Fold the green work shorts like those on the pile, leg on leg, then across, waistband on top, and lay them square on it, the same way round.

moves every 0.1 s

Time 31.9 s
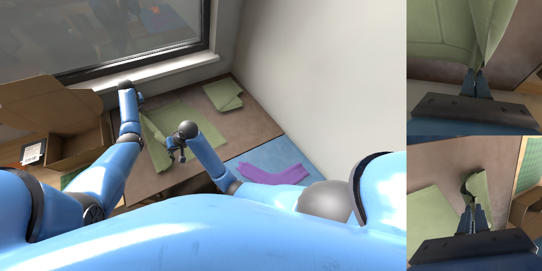C560 R461656320452587503419456461011e537645269 L400669401485596524410496457009e430619310

R519490505503502501500 L517494508500500502500
R519491506503502502500 L517495508
R518492506502501502500 L517496507500500502500
R518493506502501501500 L516496507
R518494506502502501500 L516497507501500501500
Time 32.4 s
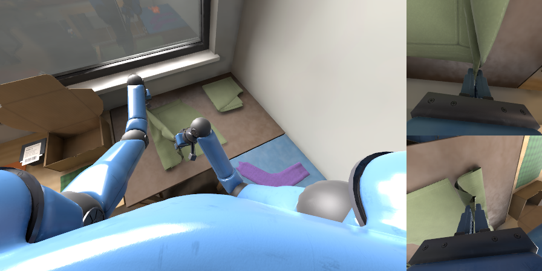C560 R471651323449586508419456461011e542647267 L409666405482595524410493457009e435617313

R517495506502501502500 L514497507500500501500
R516496505502501501500 L514498506500500502500
R515496505501501501500 L513498506
R513498504501501501500 L511500505500500501500
R510498503 L509499504
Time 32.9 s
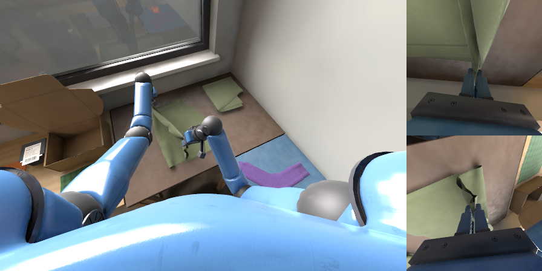C560 R480649326447584512420455462010e545648265 L416665409479595524410491457009e439615315

R506499502 L505499502
L502499501
hold
hold
R500499499
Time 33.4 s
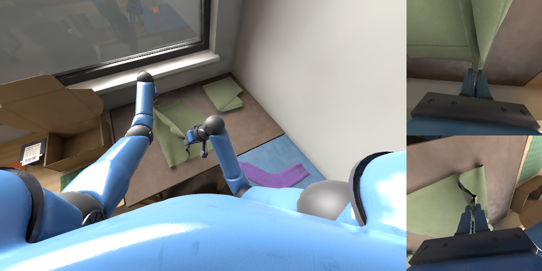C560 R481649327447584512419455462010e546648265 L418665409479595524410491457009e440614316

hold
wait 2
L498500499
R498500498500499500500 L495500496 B501501496
R495500496500498500500 L491500492500499500500 B502502492
R494499495500498500500 L488500490500498501500 B504502489
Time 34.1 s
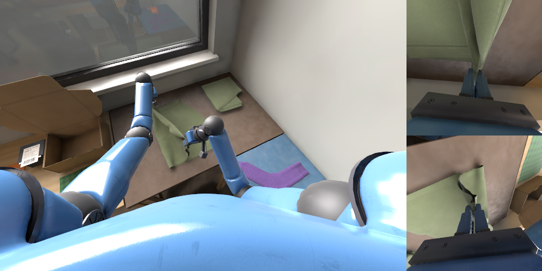C560 R480649326447584511420455461010e545648265 L416665408479595524410491457009e439616315

R496499496500498500500 L489500491500498501500 B504502489
R498500498 L494500495500499500500 B502501493
R499500499 L498500498
R499499497 L498499497500499500500 B500500499
R499499497 L497498496 B501501497
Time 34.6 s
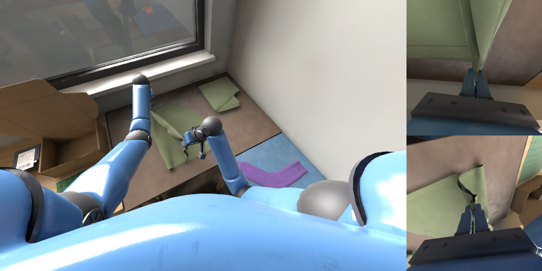C560 R479649325447584510421455459010e545648265 L412665405478595523412490454009e438618312

R498499497501499500500 L495499495500499500500 B501501495
R497500498500498500500 L493501495 B502501494
R497500497 L492501494500499500500 B502502493
R496500496500498500500 L491499492500498500500 B503502492
R495499495 L490499490500498500500 B503502490
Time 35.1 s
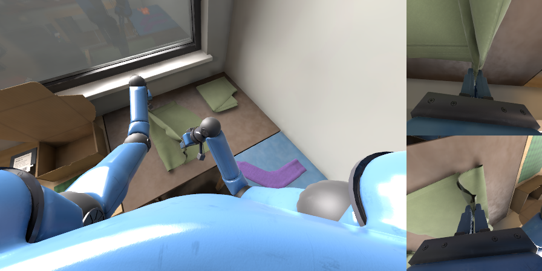C560 R477649323446584509422455457010e545648265 L409665401477595523413491452009e436621310

R495499494500498500500 L489499489500497500500 B503502489
R495500494500497501500 L488500488500497500500 B503503488
R495500493500497501500 L487500487500497500500 B504503487
R494499493500497500500 L486500486500497500500 B505503485
R493499493500497500500 L485500485500497500500 B505503485
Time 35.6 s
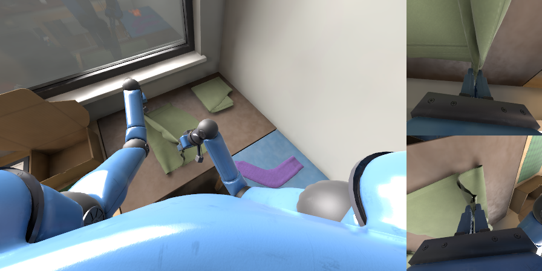C560 R474649320446584507424455453010e544648265 L402665394476595522415491447009e434625305

R493500492500497500500 L485500484500497500500 B504503484
R493500491500497500500 L485499484500497500500 B504503484
R494499491500496500500 L485499482500497500500 B505503483
R494499491500496500500 L484499482500497500500 B505503483
R493500491500497500500 L484501482499496500500 B505503483
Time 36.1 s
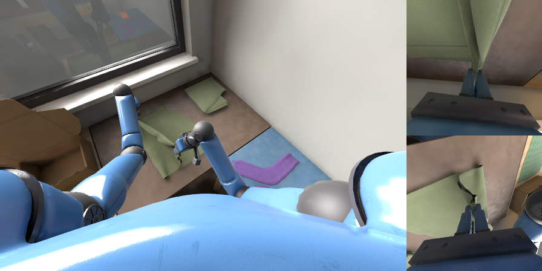C560 R470649315445584503428455448010e543648264 L393665385475595520419491443009e431629299

R493500491500497500500 L485500482500496500500 B505504483
R493499491500496500500 L485500481500497501500 B506504483
R493499491500496500500 L485500481500497501500 B505503483
R494500491500497500500 L486500482500496500500 B505503483
R495500491500497500500 L487499483500497500500 B505503484
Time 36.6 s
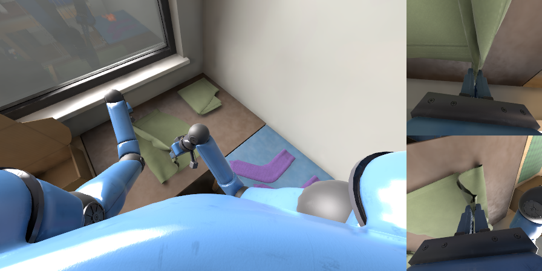C560 R466649310446584499431455444010e542647263 L385665375474595518423491437009e429633293

R495499491500497500500 L488499483500497500500 B505503485
R495499491500497500500 L488500483500497500500 B504503485
R495499492500497500500 L489499484500497500500 B504503486
R496499492500497500500 L490500484500497500500 B504503487
R496500493500497500500 L491500486500498500500 B503502488
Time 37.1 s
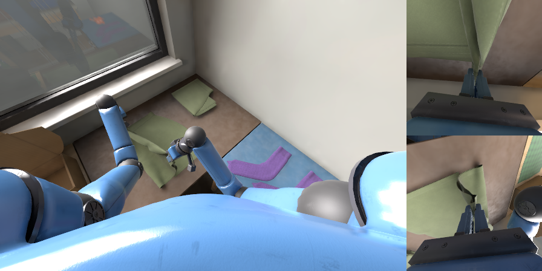C560 R464649306446584496434455440010e541647263 L379665366473595517427491433009e427636288

R497500494 L492500488500498500500 B503502489
R498499495500499501500 L493499489500498500500 B503502490
R498499495500498500500 L494499490 B503502492
R498500496 L495499492500499500500 B502501493
R498500497500499500500 L496500494500498500500 B501501495
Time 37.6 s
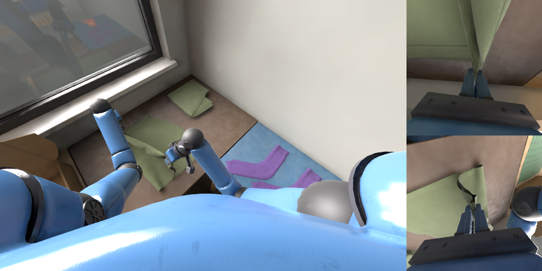C560 R462649303446584494436455437010e541647263 L375665360472595516429491431009e427638284

R499499497 L497500495 B501501496
B501501497
R500500499
L500500500
hold
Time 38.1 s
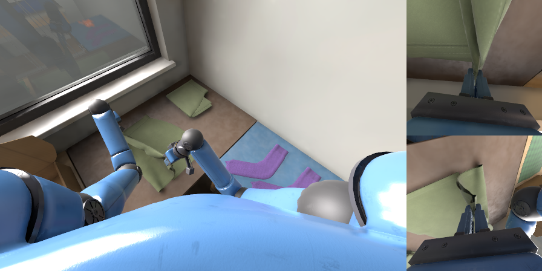C560 R461649302446584494437455437010e541647262 L374665358472595515429491430009e427638284

hold
hold
hold
hold
hold
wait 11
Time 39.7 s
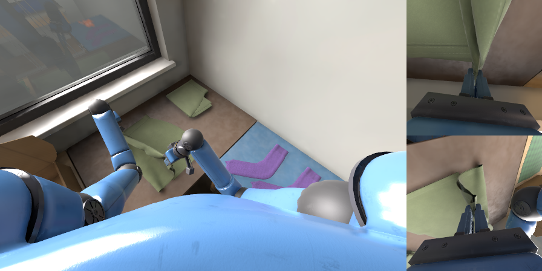C560 R461649302446584494437455437010e541647262 L374665358472595516429491430009e426638284

R504500503 L502500502500500501500
R507500507499500500500 L505500505499500501500
R510501509 L507500506498500502500
R511502511499499500500 L507499507498500502500
R512503511 L507500508498500502500
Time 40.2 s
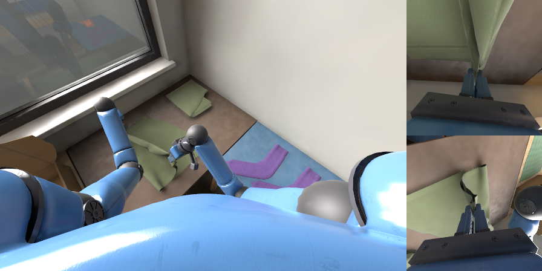C560 R466650307446584492437454437010e542647263 L377665361469594513430487430009e428637286

R513503512499500500500 L508500509498500503500
R514504513498500499500 L508501509498500503500
R514505514498499499500 L509501510497500503500
R514506514 L509501510497500503500
R515507514499499500500 L509501511497500503500
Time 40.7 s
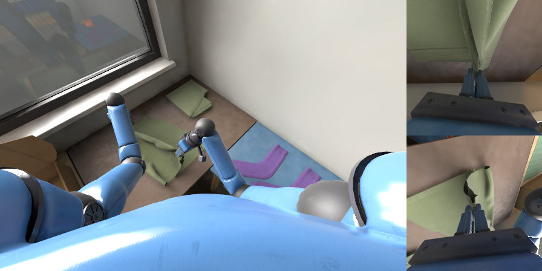C560 R474653314446584489438452438010e544647266 L382666367464593508431479431008e430635290

R515508513498499499500 L509502510497500503500
R514509514498499499500 L510503510497500504500
R513510514498498499500 L509503510497500504500
R514512513498498499500 L509504510496500503500
R514514513498499499500 L509506510496500503500
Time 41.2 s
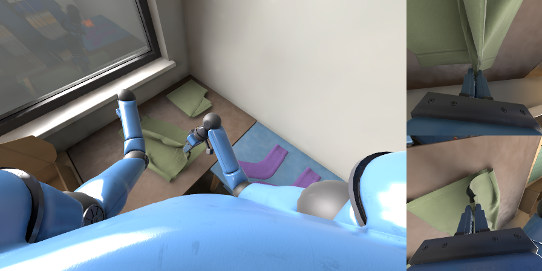C560 R481659322448584484439450438010e545647269 L387668372458591501433470432008e433632296

R513516513498499499500 L509506511496500504500
R512516512498498499500 L508507510496499504500
R512516511498498499500 L507508510496499503500
R512516511498498499500 L508509509496499503500
R511515511498498498500 L507508508496499503500
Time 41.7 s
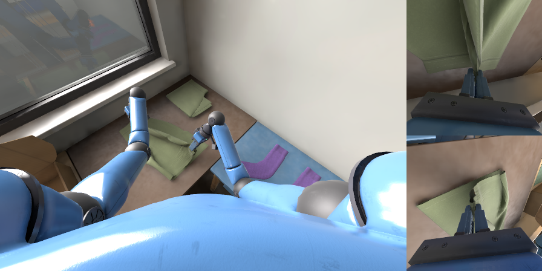C560 R488668329450584478441448438010e546646271 L391673378452587492437460434008e436627303

R510514510498498498500 L507508508497500503500
R509514509498498499500 L506508508497500503500
R509514507498498499500 L506507508497499502500
R508513507 L505507507498499502500
R507512507499499499500 L505507506498499502500
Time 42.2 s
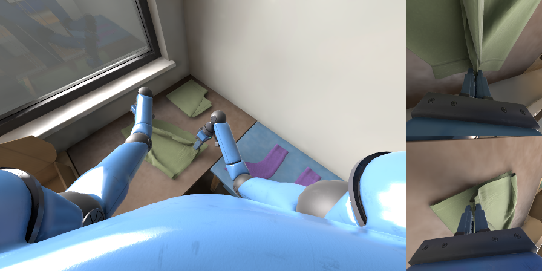C560 R492676333452584474442447438010e546645275 L395678382448584486440453436008e437620310

R507511506499498498500 L504506505498499501500
R506509505 L503505505498500501500
R504508503499499499500 L503505503498500501500
R503504501 L502502502
hold
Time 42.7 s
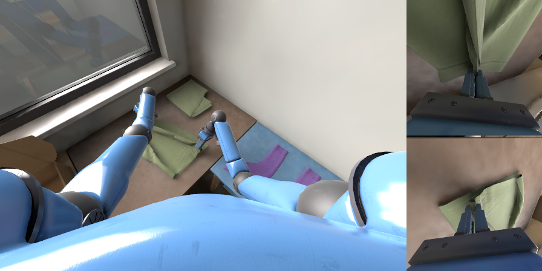C560 R495680335454584471442447438010e546645277 L396680384447583483441450437008e438614316

hold
R500500500
R500500500
hold
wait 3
R501499500500500500535 L500500501500500500537
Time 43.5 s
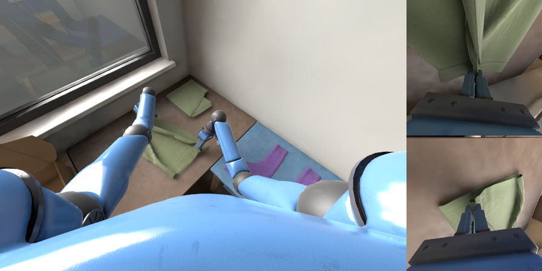C560 R494680335454584471442447438010e546645278 L396680384447583483441450437008e438614316

R502499501 L501500502
R502499502 L502499503
R502500502 L502499503
R502499502499500500500 L502499502
R501499502 L501500502
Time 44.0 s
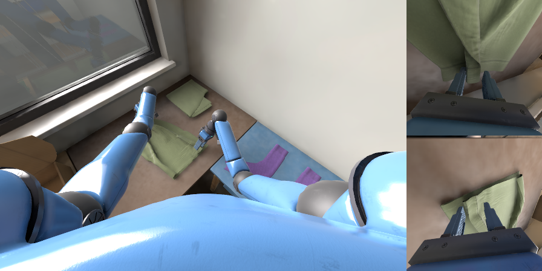C560 R495680336454584471442447438045e546644278 L397680385447583483441450437045e438611318

hold
hold
hold
hold
hold
L501499500501500500500
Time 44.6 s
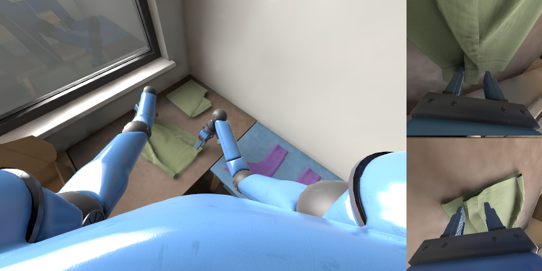C560 R495680337454584470442447438045e546644279 L397680385447583483441450436045e438610319

L503500502502501500500
L504500503504501499500
L506500505505502498500
L507501506506502497500
L509501507507502497500
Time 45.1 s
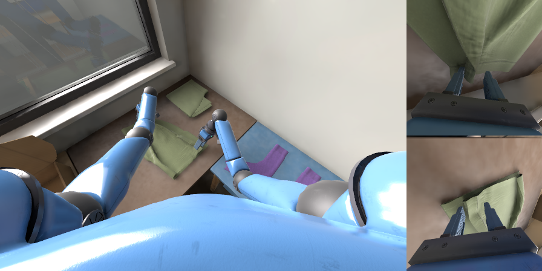C560 R495680337454584470442447438045e546644279 L400680388450586492438458434045e439616315

L509500508507502497500
L510500509507502497500
L511500510508502497500
L512500510508502497500
L512499510508502496500
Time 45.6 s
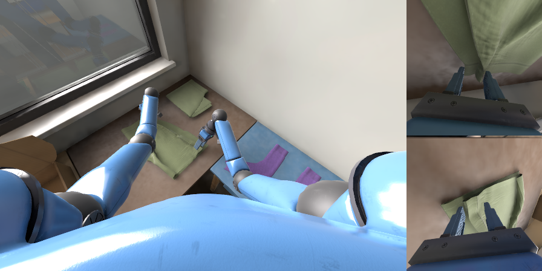C560 R495680337454584470442447438045e546644279 L406680393455589507433471431045e441621310

L512500510507502496500
L511499510506501497500
L510498509505500497500
L510495508504500497500
L509492506504501498500
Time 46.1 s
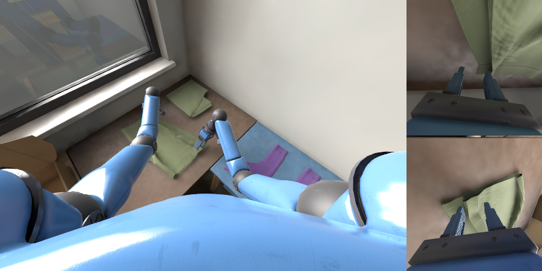C560 R495680337454584470442447438045e546644279 L412679398461590517431483430045e442622309

L508490505503501499500
L507490504502500499500
L506490504502500499500
L504495502501500499500
hold
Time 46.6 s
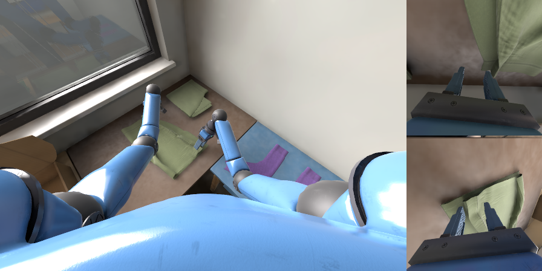C560 R495680337454584470442447438045e546644279 L415675400462590520430486430045e443623309

hold
hold
R500497500503500500540
R500495500505499499540
R499494500506498499540
R498494500507498499540
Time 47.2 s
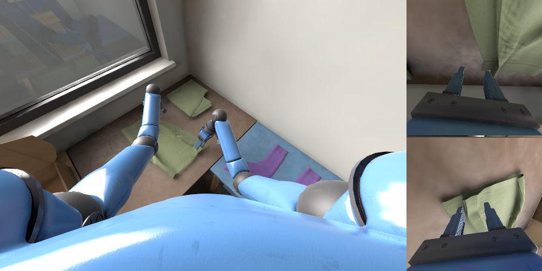C560 R495678337455586475443451434051e546645277 L415675400462590520430486430045e443623309

R498493500508497499540
R498493500508497499529
R498493500508496499500
R497493500508496499500
R497494501509495499500
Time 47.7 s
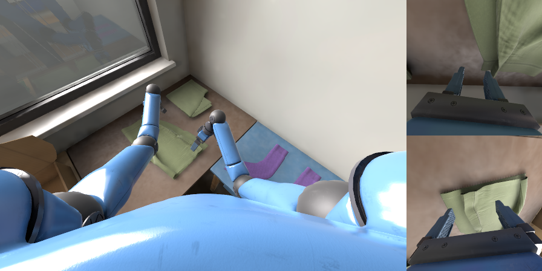C560 R494674337458590486447463424094e546646274 L415675400462590520430486430045e443623309

R497495501508494499500
R496497500507494499500
R496499501508494498500
R495499501507492498500
R494499500507491498500
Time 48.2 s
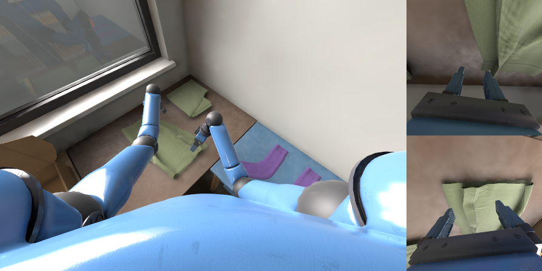C560 R492673338462592495456477413094e545646272 L415675400462590520430486430045e443623309

R494500500507490497500
R494500500507489497500
R493500501508487497500
R493500501508486497500
R492500500507486496500
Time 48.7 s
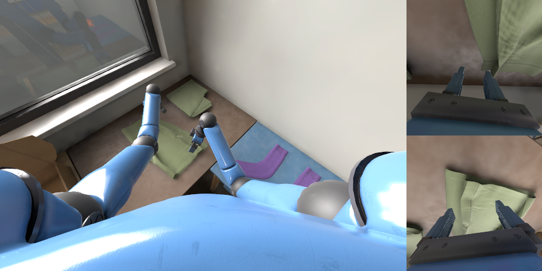C560 R488673338468595500477492403094e543646272 L415675400462590520430486430045e443623309

R492500500506485496500
R492500500506485496500
R492500500506485496500
R491500500506484496500
R491500500505484496500
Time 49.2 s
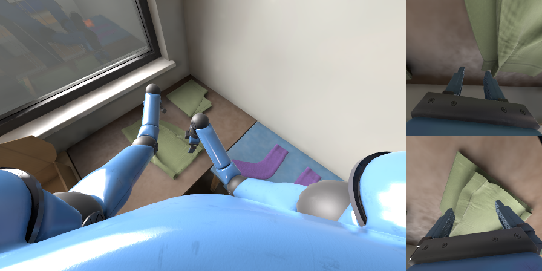C560 R483673338475597503506505400094e539645274 L415675400462590520430486430045e443623309

R492500500504486495500
R492499500503486495500
R493500500502487496500
R493501500501488497500
R494501499501488496500
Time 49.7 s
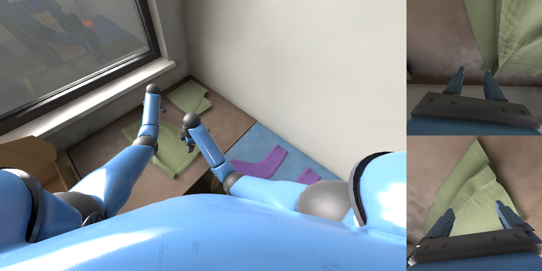C560 R479674338482598502533508406094e535643277 L415675400462590520430486430045e443623309

R494502499501489496500
R494503500501489497500
R495504500501490497500
R495505500501491496500
R495506500500491496500
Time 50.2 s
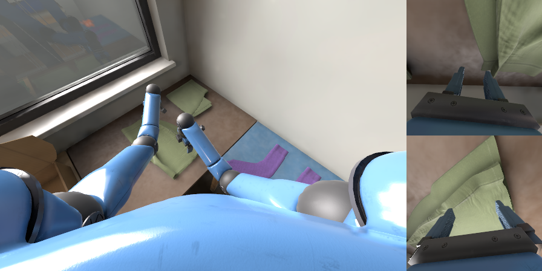C560 R476676338489599501552507415094e531641279 L415675400462590520430486430045e443623309

R495506500500491497500
R495507499500492497500
R496507499501493497500
R497506500501493497500
R497505500500494497500
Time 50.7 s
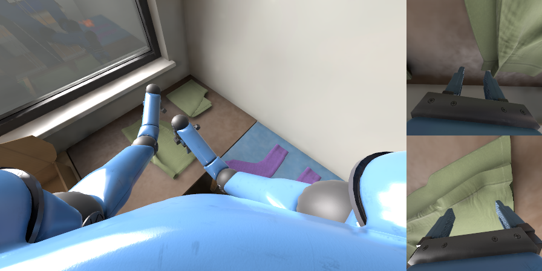C560 R474680338496600501565503424094e528640280 L415675400462590520430486430045e443623309

R496505500500495498500
R497505500500495498500
R498504500500495498500
hold
hold
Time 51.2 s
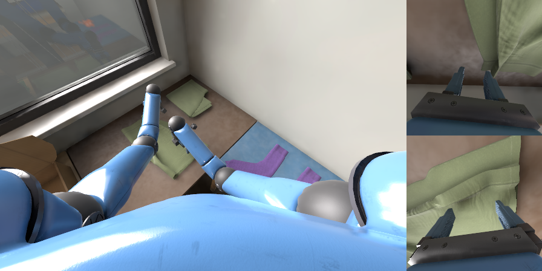C560 R472682338499600500571501429094e526639281 L415675400462590520430486430045e443623309

hold
R500500500
R500502500
R500503500500500499500
R500503499
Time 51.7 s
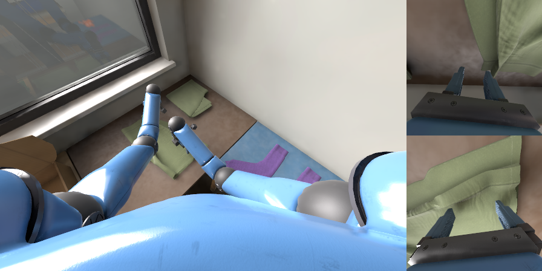C560 R472683338500600500571500429094e526639281 L415675400462590520430486430045e443623309

R499503500
R500504500
R500504500
R500505499
R500505499
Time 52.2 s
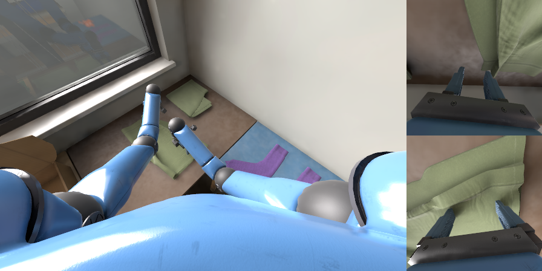C560 R472686338500600500571500429094e526639280 L415675400462590520430486430045e443623309

R500504500
R500504500
R500504500
R500500500
hold
